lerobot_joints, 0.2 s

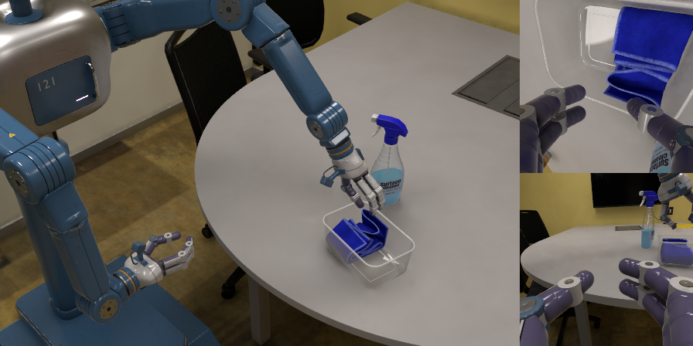R joints 87 -7 79 93 -89 -83, 465 57 124, -7 100 0, 100 7 0, 24, tips 0 -21 145, 12 20 146, -12 20 147. L joints 114 22 72 -31 -13 -3, 704 429 141, 44 15 -89, -89 19 -41, 40, tips 0 29 145, 12 -28 147, -12 -28 146. Torso joints 778. Camera 1354 -531 1109, -58 55 -61, 71 71 -3
{"right_j1.pos": 87.0, "right_j2.pos": -6.7, "right_j3.pos": 78.5, "right_j4.pos": 92.6, "right_j5.pos": -89.2, "right_j6.pos": -82.8, "right_grip.pos": 19, "right_thumb_x.pos": 0.0, "right_thumb_y.pos": -20.9, "right_thumb_z.pos": 145.3, "right_index_x.pos": 11.5, "right_index_y.pos": 20.1, "right_index_z.pos": 146.5, "right_middle_x.pos": -11.5, "right_middle_y.pos": 20.1, "right_middle_z.pos": 146.6, "left_j1.pos": 113.5, "left_j2.pos": 22.1, "left_j3.pos": 72.1, "left_j4.pos": -30.9, "left_j5.pos": -12.9, "left_j6.pos": -2.9, "left_grip.pos": 32, "left_thumb_x.pos": 0.0, "left_thumb_y.pos": 29.0, "left_thumb_z.pos": 145.5, "left_index_x.pos": 11.5, "left_index_y.pos": -28.2, "left_index_z.pos": 146.8, "left_middle_x.pos": -11.5, "left_middle_y.pos": -28.1, "left_middle_z.pos": 146.3, "t1.pos": 778.2}

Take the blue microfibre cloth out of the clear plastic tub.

{"right_j1.pos": 87.0, "right_j2.pos": -6.7, "right_j3.pos": 78.5, "right_j4.pos": 92.5, "right_j5.pos": -89.2, "right_j6.pos": -82.8, "right_grip.pos": 19, "right_thumb_x.pos": 0.0, "right_thumb_y.pos": -20.9, "right_thumb_z.pos": 145.4, "right_index_x.pos": 11.5, "right_index_y.pos": 20.9, "right_index_z.pos": 146.8, "right_middle_x.pos": -11.5, "right_middle_y.pos": 20.0, "right_middle_z.pos": 146.6, "left_j1.pos": 112.8, "left_j2.pos": 22.0, "left_j3.pos": 71.8, "left_j4.pos": -30.1, "left_j5.pos": -12.3, "left_j6.pos": -4.6, "left_grip.pos": 32, "left_thumb_x.pos": 0.0, "left_thumb_y.pos": 29.0, "left_thumb_z.pos": 145.5, "left_index_x.pos": 11.5, "left_index_y.pos": -28.5, "left_index_z.pos": 146.8, "left_middle_x.pos": -11.5, "left_middle_y.pos": -28.2, "left_middle_z.pos": 146.3, "t1.pos": 778.2}
